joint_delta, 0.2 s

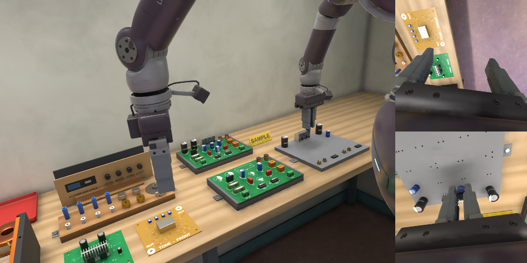R joints 49 27 49 76 0 28 -15, 320 -489 88, 0 -1 -100, 57 82 0, 14. L joints -1 38 -4 100 0 46 37, 494 178 235, 0 0 -100, -59 81 0, 94. Torso joints 756. Base. Camera 205 538 482, 47 -81 -36, -88 -46 -11

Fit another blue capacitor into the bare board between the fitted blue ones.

R421466516539509483571486 B500500500
